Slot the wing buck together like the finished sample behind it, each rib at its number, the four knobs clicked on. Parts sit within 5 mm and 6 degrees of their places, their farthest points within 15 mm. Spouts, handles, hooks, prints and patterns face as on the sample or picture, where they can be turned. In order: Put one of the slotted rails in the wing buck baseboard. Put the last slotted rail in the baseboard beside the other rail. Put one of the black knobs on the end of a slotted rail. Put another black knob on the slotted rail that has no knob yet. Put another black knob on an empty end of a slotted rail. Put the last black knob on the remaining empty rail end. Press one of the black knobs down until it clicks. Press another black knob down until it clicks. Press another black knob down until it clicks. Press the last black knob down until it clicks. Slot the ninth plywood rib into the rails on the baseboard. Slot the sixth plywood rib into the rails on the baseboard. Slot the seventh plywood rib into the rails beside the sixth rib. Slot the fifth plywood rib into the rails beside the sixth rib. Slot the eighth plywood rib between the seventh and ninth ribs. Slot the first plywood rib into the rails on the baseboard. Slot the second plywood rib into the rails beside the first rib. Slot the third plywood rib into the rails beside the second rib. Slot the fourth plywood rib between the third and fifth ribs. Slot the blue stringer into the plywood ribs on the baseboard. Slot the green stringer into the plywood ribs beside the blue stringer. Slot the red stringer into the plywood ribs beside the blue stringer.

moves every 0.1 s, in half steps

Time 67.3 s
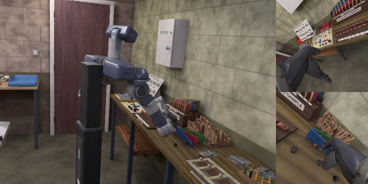C513 R572662685501600503592498539033t515523624i524571625m506570625r490540566l479539559e552631599 L436607780499600500429499430096t515512623i521394624m504394625r487393622l472396602e408615717

R546506405499502502500
R545506406499502502500
R545504406
R546504405498502499500e466518432
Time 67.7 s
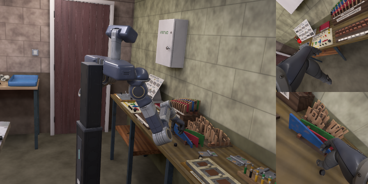C513 R582663665501600503592498538033t515523624i524571625m506570625r490540566l479539559e546637581 L436607780499600500429499430096t515512623i521394624m504394625r487393622l472396602e408615717

R549506404497504500500e465512436
R548506406e459512445
R546506405e457512451
R546506405498502499500e458508456
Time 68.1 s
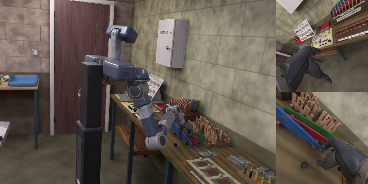C513 R593664645500600502593499537033t515523624i524571625m506570625r490540566l479539559e536640568 L436607780499600500429499430096t515512623i521394624m504394625r487393622l472396602e408615717

R546504405e463504462
R546504405499502502500e469500464
R547506403e477498468
R546506405499502502500e481494468
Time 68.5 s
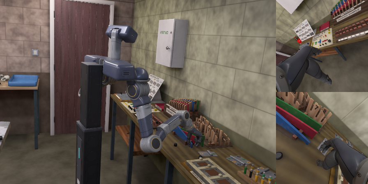C513 R603666624500600501594500535033t515523624i524571625m506570625r490540566l479539559e529640560 L436607780499600500429499430096t515512623i521394624m504394625r487393622l472396602e408615717

R543504412e489492472
R537504423498502499500e494492475
R526510445e493494482
R514518471500502500500e492500494
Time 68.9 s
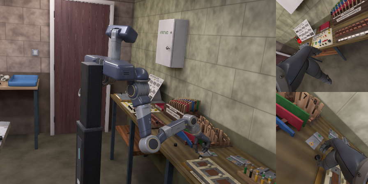C513 R611667610500600500594500534033t515523624i524571625m506570625r490540566l479539559e527639555 L436607780499600500429499430096t515512623i521394624m504394625r487393622l472396602e408615717

R504518488e493502500
hold
hold
hold
R500500497
